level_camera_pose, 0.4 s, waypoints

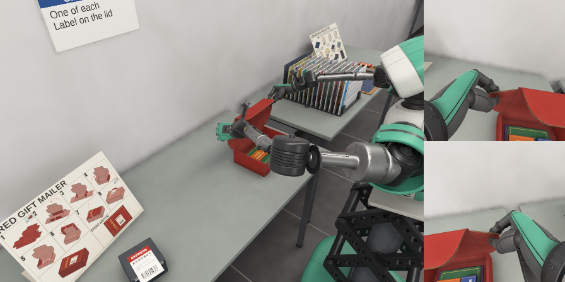R 253 729 1313, -63 71 -32, -45 1 90, 0, tips 15 39 123, 24 49 125, 7 53 125, -10 40 61, -21 40 54. L 35 727 1062, 22 72 66, 95 1 -32, 0, tips 14 -39 124, 24 -50 125, 5 -53 126, -9 -40 58, -21 -40 53. Base. Camera 930, -3 59 81, 100 6 0
R563682578437571468455501590000t500500500i500500500m500500500r500500500l500500500 L509682516522572566595501468000t500500500i500500500m500500500r500500500l500500500 B500500500

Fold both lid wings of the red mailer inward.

R565682575432571481474500597000t503522490i496488494m498489494r500500497l500500498 L512682514508572569599501487000t504477489i497508495m500514492r499499498l500499499
